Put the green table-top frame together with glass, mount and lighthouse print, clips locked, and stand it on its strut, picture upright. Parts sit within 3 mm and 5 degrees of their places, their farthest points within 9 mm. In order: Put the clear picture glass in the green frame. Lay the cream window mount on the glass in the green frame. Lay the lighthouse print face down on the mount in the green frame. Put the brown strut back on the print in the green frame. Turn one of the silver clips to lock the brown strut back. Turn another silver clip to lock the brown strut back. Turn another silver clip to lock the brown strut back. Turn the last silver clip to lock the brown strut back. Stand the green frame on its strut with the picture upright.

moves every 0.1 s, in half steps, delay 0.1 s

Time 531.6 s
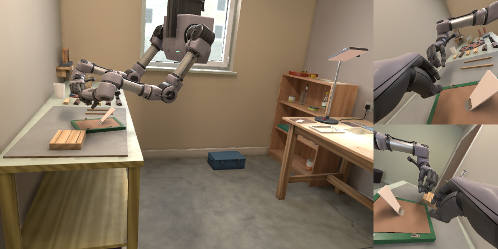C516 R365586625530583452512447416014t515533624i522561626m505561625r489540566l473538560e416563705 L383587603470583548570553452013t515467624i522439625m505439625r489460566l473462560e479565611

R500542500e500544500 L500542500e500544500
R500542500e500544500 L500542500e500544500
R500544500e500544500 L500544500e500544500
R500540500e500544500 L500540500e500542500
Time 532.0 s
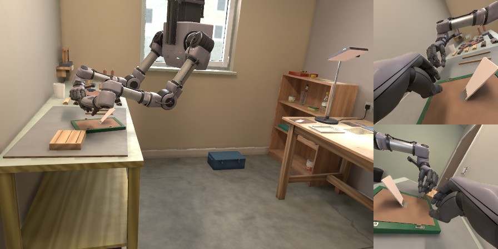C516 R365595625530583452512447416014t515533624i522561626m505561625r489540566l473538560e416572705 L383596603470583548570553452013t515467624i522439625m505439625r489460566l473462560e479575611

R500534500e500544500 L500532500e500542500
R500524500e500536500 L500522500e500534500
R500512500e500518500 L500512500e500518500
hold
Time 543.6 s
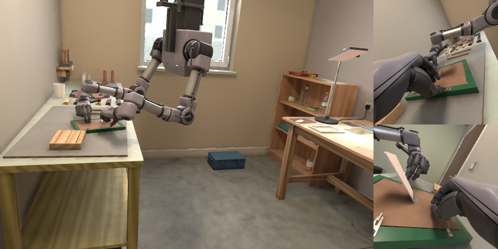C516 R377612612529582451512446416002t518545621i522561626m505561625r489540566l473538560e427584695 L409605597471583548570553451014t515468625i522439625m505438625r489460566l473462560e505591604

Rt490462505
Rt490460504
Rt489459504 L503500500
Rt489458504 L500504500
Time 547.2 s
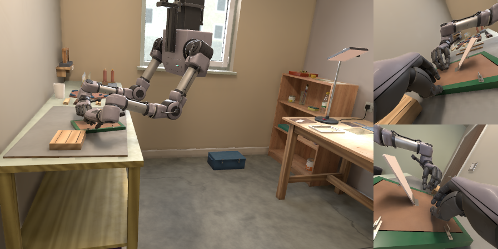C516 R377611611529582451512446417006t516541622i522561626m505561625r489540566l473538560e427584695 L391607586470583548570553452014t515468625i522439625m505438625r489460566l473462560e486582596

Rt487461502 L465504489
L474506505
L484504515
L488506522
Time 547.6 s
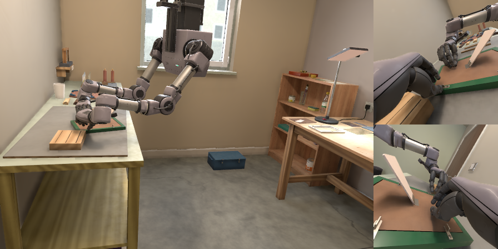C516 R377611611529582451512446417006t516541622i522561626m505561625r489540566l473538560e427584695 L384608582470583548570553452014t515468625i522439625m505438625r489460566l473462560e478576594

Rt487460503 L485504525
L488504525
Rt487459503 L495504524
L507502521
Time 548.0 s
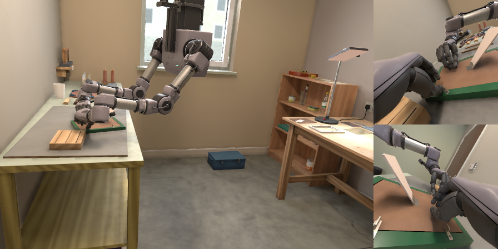C516 R377611611529582451512446417006t516540621i522561626m505561625r489540566l473538560e427584695 L381608586470583547570553452014t515468625i522439625m505438625r489460566l473462560e476577597

L512502516
L511502509
Lt503500500
Lt504500500
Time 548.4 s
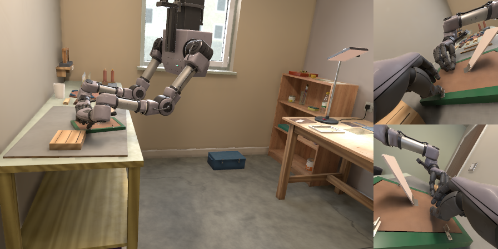C516 R377611611529582451512446417007t517540622i522561626m505561625r489540566l473538560e427584695 L382608589470583547570553452013t512467624i522439625m505438625r489460566l473462560e477579599

Rt486460502 L506502503t505501500
Rt486461502 Lt506501500
Rt486461501
Rt486461501 Lt507501500
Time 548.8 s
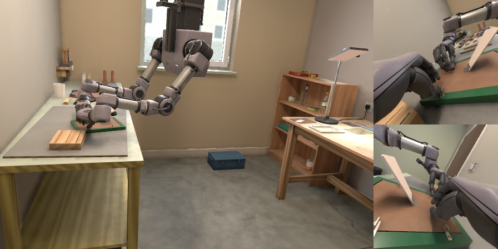C516 R377610611529582451512446417006t517540623i522561626m505561625r489540566l473538560e427584695 L382608590470583547570553452013t512467624i522439625m505438625r489460566l473462560e477579599

Rt486462501 Lt506501501
Rt486463502 Lt505502501
L506502503
L507502504
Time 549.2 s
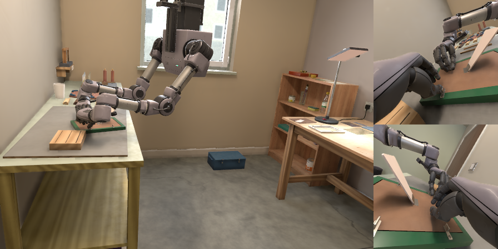C516 R377611611529582451512446417006t517540621i522561626m505561625r489540566l473538560e427584695 L382608589470583547570553452013t515467624i522439625m505438625r489460566l473462560e477579599

Rt486462503 L508504506t504503501
Rt485461503
hold
Rt485460503
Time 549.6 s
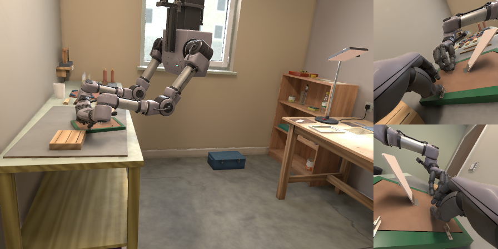C516 R377611611529582451512446417006t517540621i522561626m505561625r489540566l473538560e427584695 L382608590470583547570553452013t515466624i522439625m505438625r489460566l473462560e478579600

Rt485460502 Lt504504501
R503520503 L500502500
R504504496 L489498491
R503488494 L486488486t503504501
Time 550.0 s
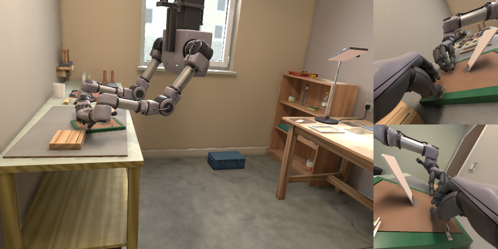C516 R377610611529582451512446417008t516539622i522561626m505561625r489540566l473538560e427584695 L382608590470583547570553452013t516467624i522439625m505438625r489460566l473462560e477579599

R499480501 L493474484t500502500
R496476510t492473500 L502472484501498501500t497499500
R495474515t497484499 L509482483507494507500t496498499
R493474518t501496500 L512492478511490512500t497502499i500495500m500496500
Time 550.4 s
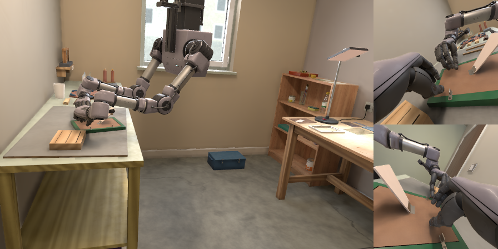C516 R377605610529583452512447416037t504510625i522561626m505561625r489540566l473538560e427583693 L381604586470583548570553452016t518470625i522439625m505438625r489460566l473462560e476577596

R487476524t508519501 L513494471515488516500t499506499i501492500m500493500
R475484526496500498500t510526500 L512492469514488517500t500510500i501489500m500490500
R463494525490504498500t509524499 L512494472512488516500t500510500i501490500m500490500
R447502526485508495500t505501500i500504500m500504500 L507494482511492512500
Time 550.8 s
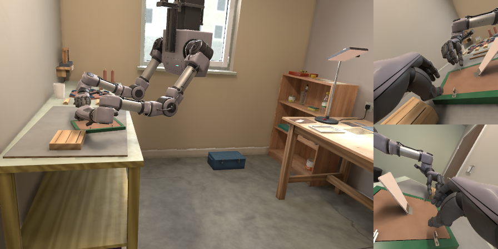C516 R374600615529582451511447416028t510518626i522561626m505561625r489540566l473538560e424583697 L383602581458574552567564463027t515474624i522432625m505432625r489460566l473462560e482578592

R436506528480512494500t502499499i501507500m500507500 L503498492m500497500
R433506528478514494500t501494500i501510500m500510500
R440504524479512495500t500496499i501510500m500510500
R459504517486508497500
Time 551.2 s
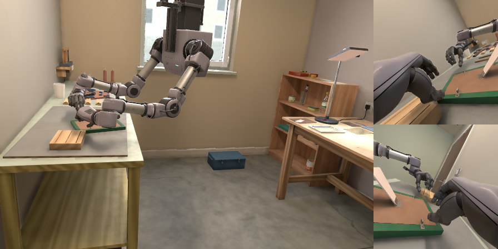C516 R362600620528574439503436423029t515524625i522568626m505568625r489540566l473538560e416581705 L383601579452570554565569468040t515481624i523425625m505426625r489460566l473462560e485579590

R480502508
hold
hold
hold
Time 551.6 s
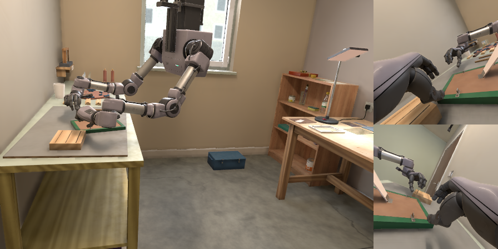C516 R356601622527570434500431428039t515520624i523574626m505574625r489540566l473538560e412579708 L383601579453570554565569468040t515481624i523425625m505426625r489460566l473462560e485579591

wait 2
R501500499 L499500501
hold
R501502499
hold
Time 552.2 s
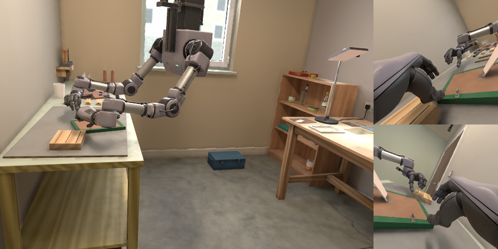C516 R356601622527570434500431428040t515520624i523574626m505575625r489540566l473538560e412579708 L383601579453570554565569468040t515481624i523425625m505426625r489460566l473462560e485579591

hold
R518502510 L517504512
R535506522 L535508522
R553518532 L552520534
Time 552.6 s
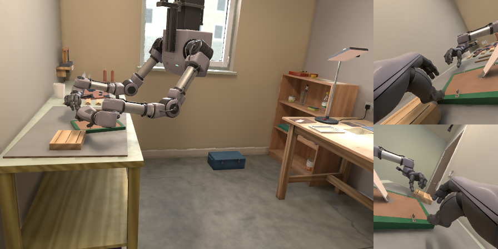C516 R357601622527570433500431428040t515520624i523574626m505575625r489540566l473538560e413580708 L384600579452570554565569468040t515481624i523425625m505426625r489460566l473462560e486580591

R552528531 L549528534
R534538518 L531538523
R514544503 L508544511
R504532490 L496532507
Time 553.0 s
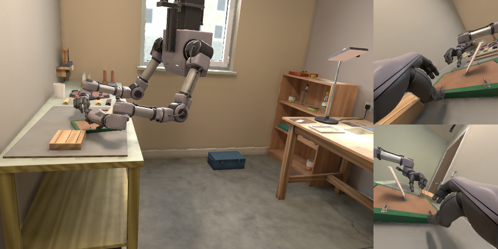C516 R367606628527570434500431427040t515520624i523574626m505575625r489540566l473538560e422586715 L393606586453570554565569468040t515481624i523425625m505426625r489460566l473462560e496586596

R505516487 L491516508
R504506490 L494506511
R506502494 L494502511
R501500507 L494500517
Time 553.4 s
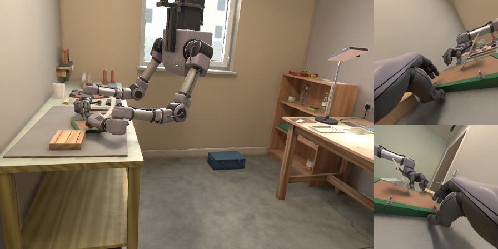C516 R368611626527570434500431428040t515520624i523574626m505575625r489540566l473538560e423586713 L392611587453570554565569468040t515480624i523425625m505426625r489460566l473462560e494586598

R497500520 L494500525t500500501
R494500531t501500500 L492502532t500500501
R494500531 L494502531
R492498527 L501500513
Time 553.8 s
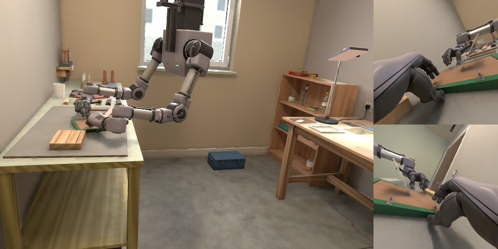C516 R368611629527570434500431427041t514519624i523574626m505575625r489540566l473538560e422587716 L391610591453570554565569468040t514481624i523425625m505426625r489460566l473462560e494587601

R487494518 L504496493t501500500
R477492502 L493492479t501501500
R464488485 L472488474
R451484472 L454484469
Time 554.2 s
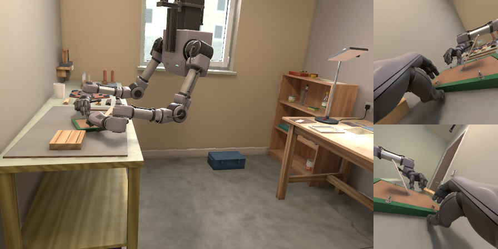C516 R366610633527570434500431427041t515519624i523574626m505575625r489540566l473538560e420586719 L391610592453570554565569468040t515480625i523425625m505426625r489460566l473462560e494587601

R447484471 L447482465
R451486472 L453484468
R461488477 L462488475
R479492487 L479494487
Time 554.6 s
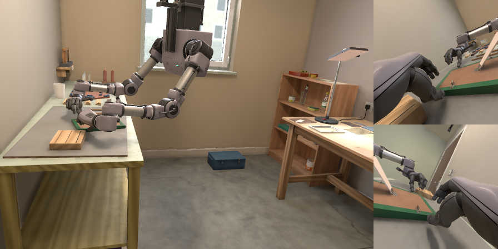C516 R355607627527570433500431428041t515519624i523574626m505575625r489540566l473538560e410578711 L381607585453569554565569468040t515481625i523425625m505426625r489460566l473462560e483580595

R493498496
hold
hold
R499516499500502500500 L494516500499500501500
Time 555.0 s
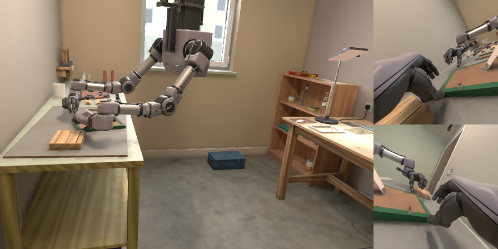C516 R352606625527570434500431428041t515519624i523574626m505575625r489540566l473538560e407576708 L378606583453570554565569468040t515481625i523425625m505426625r489460566l473462560e480577593

R499530496500504500500 L492530500499502501500
R504528490 L490526507
R509514486 L490514513
R513504479 L487506521
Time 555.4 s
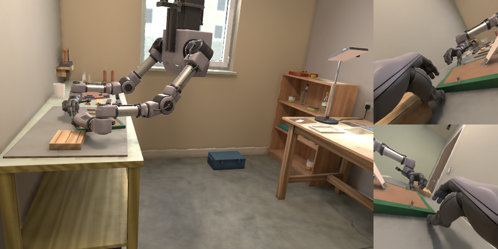C516 R352610624526570433498431428041t515519624i523574626m505575625r489540566l473538560e408575707 L377610583453570554564569467040t515481625i523425625m505426625r489460566l473462560e477575593

R515502478 L485502522
R510500482 L488502520
Rt501504500 Lt501497500
R509506489t502507500 Lt501495500
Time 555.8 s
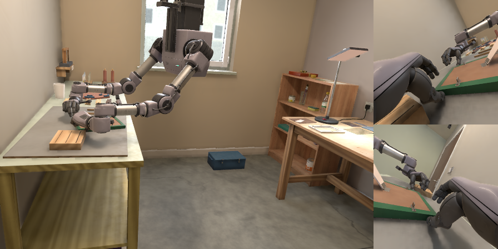C516 R353610622525571434499432427045t513514624i523574626m505575625r489540566l473538560e409576705 L375610586453571553565568467044t514485624i523425625m505426625r489460566l473462560e476575594

Rt502508500 Lt501494500
R509504489t502509500 L494506514t502493500
R509494489493500501500t503510500 L494496514501500507500t502492500
R507482490490500507500t503511500 L495484513498500513500t502491500
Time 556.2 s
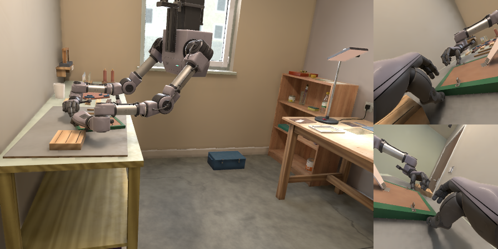C516 R353610622525571434499432426046t513514624i523574626m505575625r489540566l473538560e409576705 L375610586454571553565568466045t514485624i523425625m505426625r489460566l473462560e476576595

R506462492486500514500t504513500 L494462511495500518500t503489500
R503442492483500519500t505516500 L493442507490500524500t505486499
R497430489480500525500t506518499 L489430503487500529500t505484499
R492424486478500529500t507518499 L486426500487500532500t506482499
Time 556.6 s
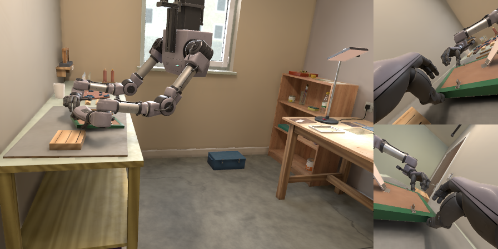C516 R353602621517568429508427432047t512513625i523574626m505575625r489540566l473538560e411578707 L374601586445569547556573461048t512489625i523425625m505426625r489460566l473462560e478578596

R492422486477500531500t507519498 L484424501485500534500t507481499
R496422487477500531500t507520498 L487424504484500535500t507481498
R503424492477500531500t507520497 L493426507482502536500t507481498
R507428493475498532500t507521497 L497430508482502536500t507480497
